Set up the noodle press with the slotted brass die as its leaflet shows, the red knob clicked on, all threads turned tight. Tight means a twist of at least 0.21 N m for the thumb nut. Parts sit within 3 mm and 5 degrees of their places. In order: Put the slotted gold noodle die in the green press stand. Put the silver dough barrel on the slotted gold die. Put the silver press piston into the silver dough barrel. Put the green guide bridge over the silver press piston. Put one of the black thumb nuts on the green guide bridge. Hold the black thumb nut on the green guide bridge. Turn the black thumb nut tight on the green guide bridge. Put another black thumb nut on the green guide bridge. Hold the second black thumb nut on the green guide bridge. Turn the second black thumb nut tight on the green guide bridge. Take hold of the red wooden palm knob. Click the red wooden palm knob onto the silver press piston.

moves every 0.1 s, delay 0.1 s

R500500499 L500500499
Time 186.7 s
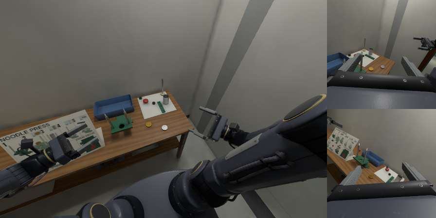C548 R538608330419507558550458576110e562534269 L422605311565507575576489436110e413538230

B500498504
B501493514
L501499500 B501485528
R502500501 B502478541
B503472553
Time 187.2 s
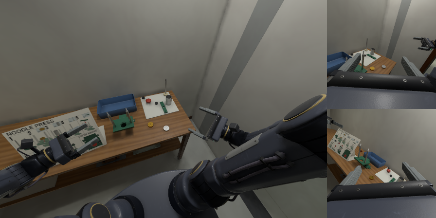C548 R538608330419507558550458576110e562534267 L422605311565507575576488436110e413538231

B504468563
B505465569
B506462574
B505462572
B505461573
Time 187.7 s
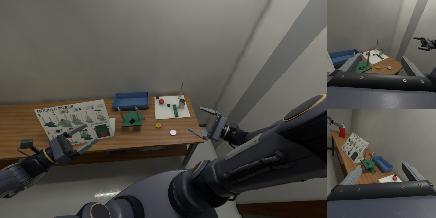C548 R538608331419507558550458576110e561534266 L422605311565507575576489436110e411538232

B505465567
B504469561
B503474550
B502481537
B501488524
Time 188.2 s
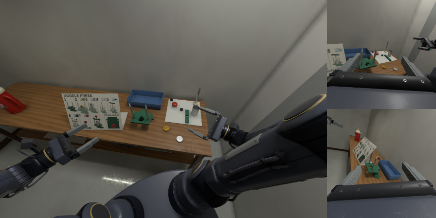C548 R538608330419507558550458576110e561534267 L422605311565507575576489436110e412538231

B501495510
hold
hold
hold
hold
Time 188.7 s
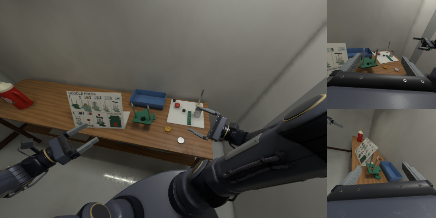C548 R538608330419507558550458576110e562535269 L422605311565507575576488436110e413538230

hold
R500502500499500500500
R498506501497499499500
R496512502494499499500
R494519503491498498500
R492527504488497497500
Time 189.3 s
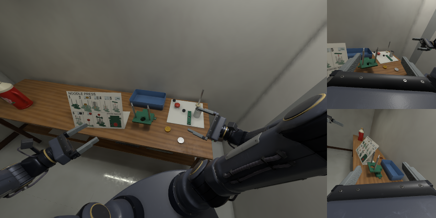C548 R537611331418510557549461578110e564535270 L422605311565507575576489436110e413538230

R490533504485497496500
R488537504484497495500
R487540502483497494500
R486544501481497493500e519511519
R486544499482497491500e520512519
